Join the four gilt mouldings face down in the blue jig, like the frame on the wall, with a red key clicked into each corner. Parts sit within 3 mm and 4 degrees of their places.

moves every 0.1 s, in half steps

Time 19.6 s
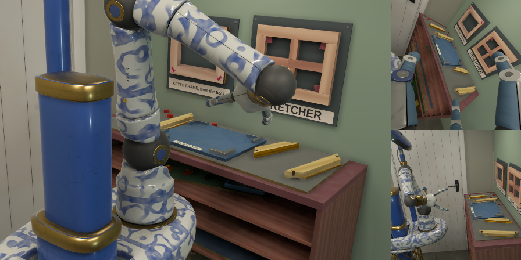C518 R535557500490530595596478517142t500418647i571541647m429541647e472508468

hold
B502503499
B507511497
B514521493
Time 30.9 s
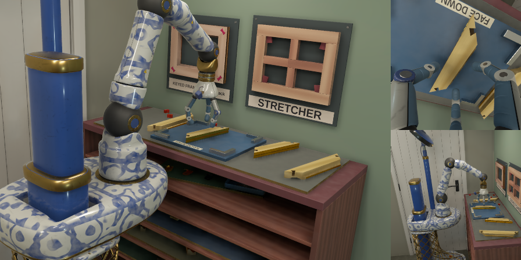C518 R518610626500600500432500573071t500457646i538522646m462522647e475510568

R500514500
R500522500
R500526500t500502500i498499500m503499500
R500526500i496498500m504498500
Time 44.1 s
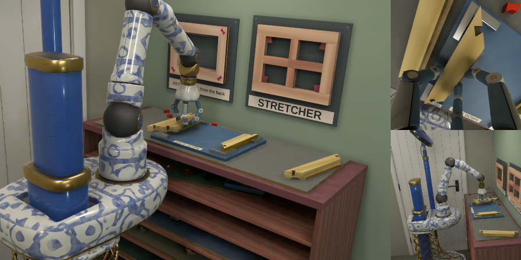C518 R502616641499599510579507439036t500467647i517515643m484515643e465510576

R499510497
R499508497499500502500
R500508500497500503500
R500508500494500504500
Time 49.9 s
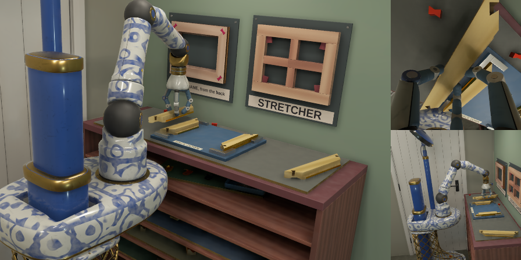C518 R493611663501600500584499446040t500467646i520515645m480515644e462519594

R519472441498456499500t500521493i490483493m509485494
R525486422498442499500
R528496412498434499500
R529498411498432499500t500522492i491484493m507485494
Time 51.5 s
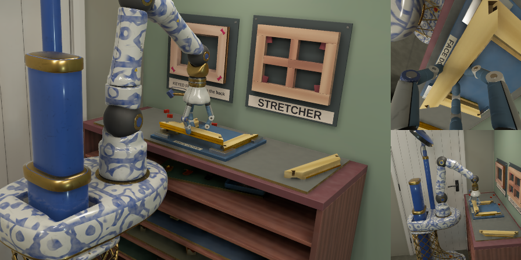C518 R511612607501600500562499578040t500465647i521513645m479513644e464506556

hold
R500498500
hold
R503504503494500504500
R504512508491498508500
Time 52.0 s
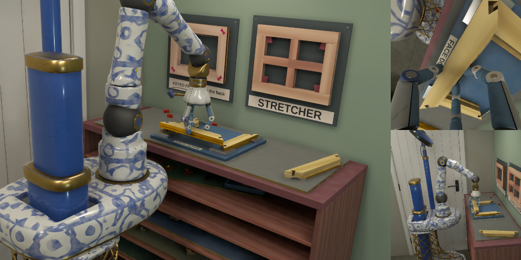C518 R511612608499600497562503579040t500465647i521513644m479512644e465506558

R504516508494498506500
R501514503
R502510501
R502508501
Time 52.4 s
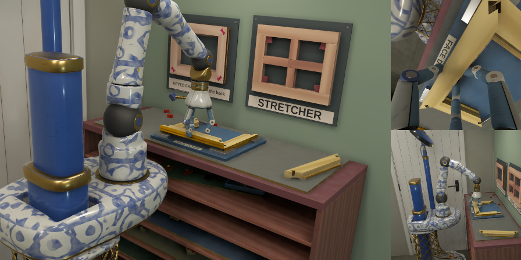C518 R511615608497600495561505579040t500465647i521513644m479512644e467507562

R502508501
R500510500
R500512500
R500512500
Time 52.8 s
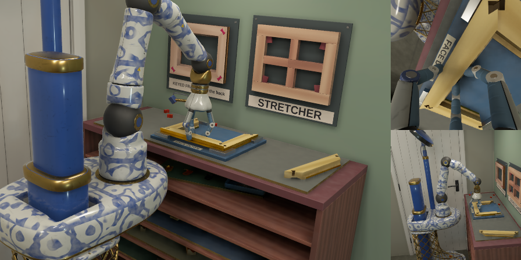C518 R511618608497600495561505579040t500465647i521513644m479512644e468507564

R500508500
R500506500t500519494i494492497m505493498
Rt500507498i499496499m501496499
Rt500499500i501500500m499500500
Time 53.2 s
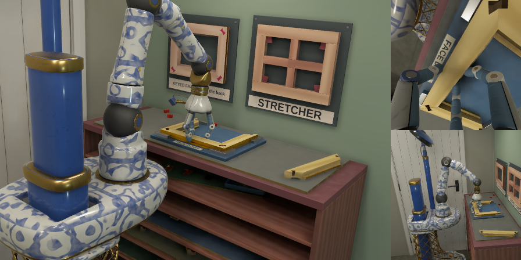C518 R511619608497600496561505579041t500464647i521514645m479513645e468507565

Rt500498500i501500500m499500500
Rt500498500i502500500m498500500
Rt500498500i503501500m497501500
Rt500496500i508503501m492504501
Rt500496499i510505501m489505501
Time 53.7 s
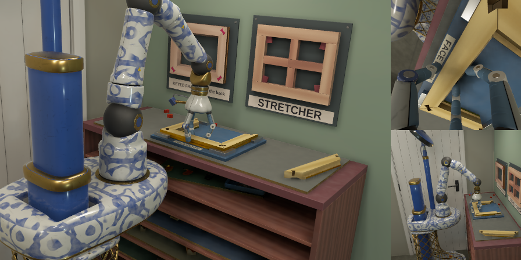C518 R511619608497600495561505579052t500459647i526516645m474516645e468507565

Rt500498499i509504501
Rt500501500i506503501m494503501
Rt500503500i504502501
Ri504502501
hold
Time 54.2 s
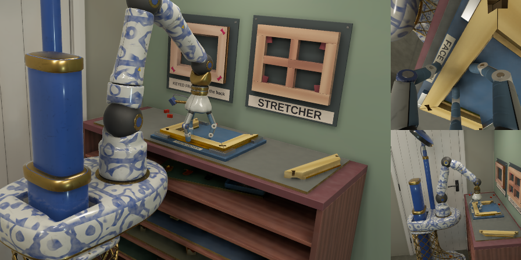C518 R511619608497600496561505579062t500460646i533519646m467519646e468507565

hold
R500492500t500496500i508504501m495503500
R500482500i508504501
R505470497500498500500t500496500i504502500
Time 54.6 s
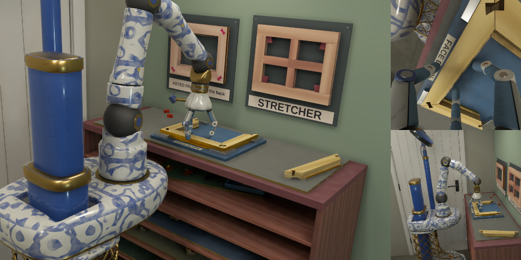C518 R511616608497600495561505579072t500457646i540523647m463521646e467507564

R513462494500494500500i500500499
R537462484500484500500
R565468473502472501500i499499500
R588482463502464501500i499500500
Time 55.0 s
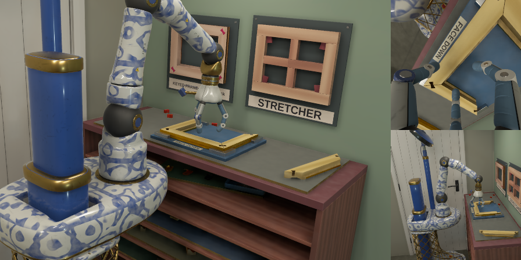C518 R522609604498600496548504588072t500456646i539522646m462522646e468507561

R601494455502460501500
R606500452502458501500
R606500452503456499500
R605500454501456498500
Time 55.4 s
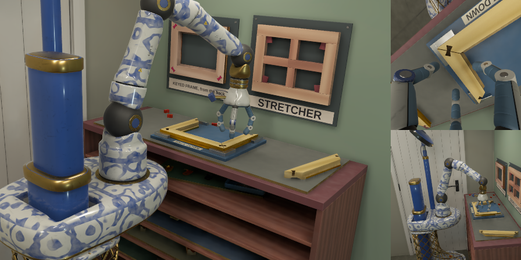C518 R545608593498600497517503599072t500456646i538522646m462522646e478509566

R605500454501456498500
R605502454503456499500
R606502452503456499500
R608502453501458496500e573538507
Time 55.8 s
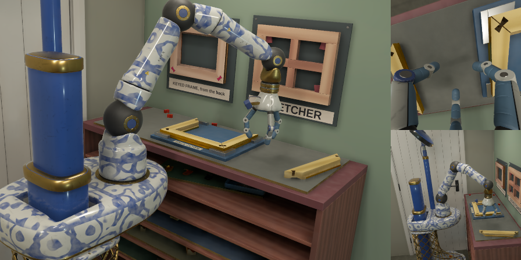C518 R569608582498600498483502599072t500456646i538522646m462522646e493516569

R605502454501458496500e575544501
R605500454503456499500e578550492
R606500452503456499500
R603502455501458496500
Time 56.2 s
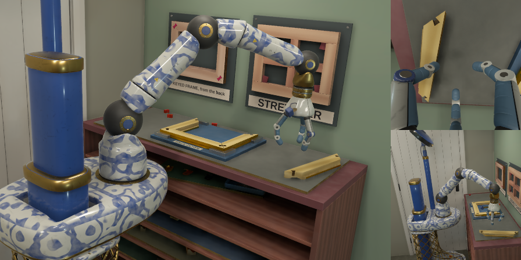C518 R592608572499600499452500588072t500456646i538522646m462522646e511527567

R595504459501462496500
R569512470503472499500
R542522482501482498500
R520520496
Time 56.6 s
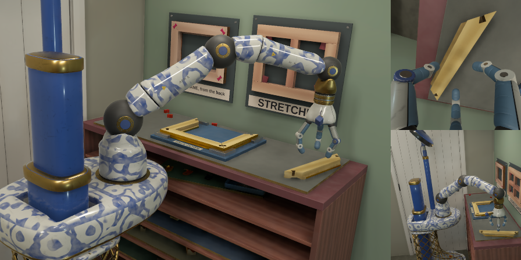C518 R605611566499600499436500577072t500456646i538522646m462522646e524540562

R506514500501498498500
R502508501
hold
hold
hold
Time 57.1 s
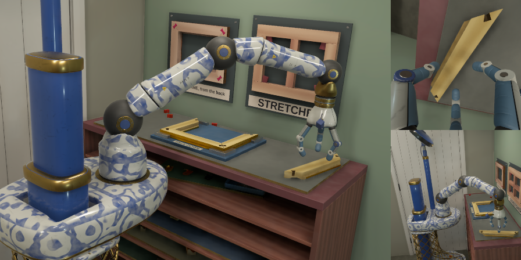C518 R605613566500600500436500577072t500456646i538522646m462522646e525541562

R498506499
R500514500
R500522500
R500526500t500503500i498498500m502499500
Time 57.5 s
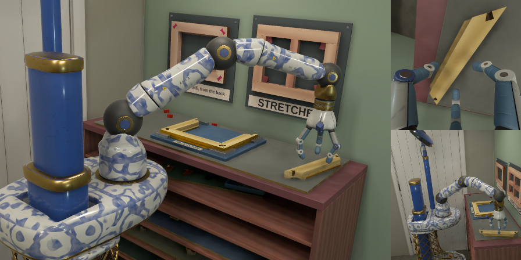C518 R605616566500600499436500577072t500456646i538522646m462522646e525541562

R500526500t500502500i497498500m503498500
R500524500t500508499i490494498m510494498
R500516500t500504500i497498500m503498500
R499508502t500508500i494497500m506497500
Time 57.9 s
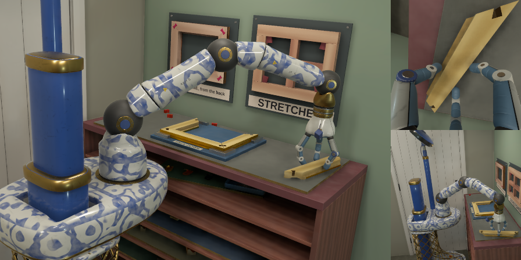C518 R605621566500600499436500577059t500462646i532518646m468518645e526542563

Rt500511501i492495501m508496501
R500500500t500511501i490495501m509495501
Rt500501500i498499500m502499500
Rt500507496i491494496m508494496
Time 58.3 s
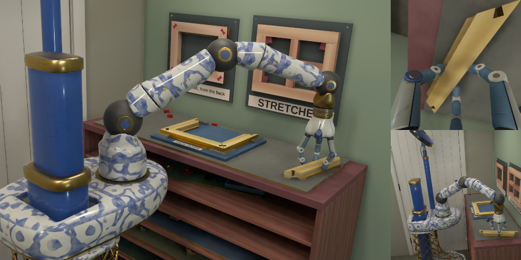C518 R605621566500600499436500577051t500467648i528518648m472518648e526542563

Rt500514493i483488491m517488491
R500492500t500519493i480486490m521486490
R500480500t500519493i484487492m517487492
R500466500t500522492i485485493m513487494
